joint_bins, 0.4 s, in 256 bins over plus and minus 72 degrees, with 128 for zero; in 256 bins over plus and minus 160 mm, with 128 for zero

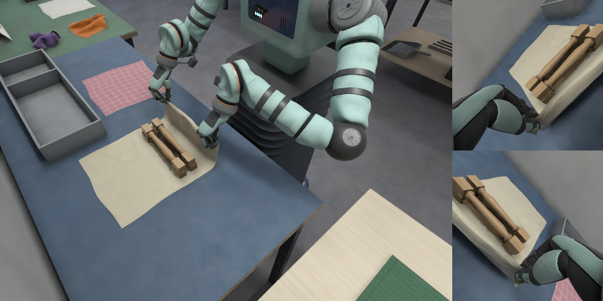R joints 27 21 -28 124 68 -140 98, 404 -123 90, -15 0 -99, 99 -1 -15, 0, tips 14 33 106, 16 44 106, 6 40 106. L joints 43 42 -48 124 75 -121 109, 407 123 92, -16 1 -99, -99 2 16, 0, tips 13 -32 106, 20 -41 105, 3 -40 105. Torso joints 307. Base. Camera 725 559 679, -42 -50 -75, -76 65 0

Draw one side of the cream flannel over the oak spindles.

152 127 135 90 154 125 126 0 128 128 128 128 128 128 128 128 128 145 120 134 88 151 131 107 1 128 127 128 128 128 128 128 128 128 128 128 128 128
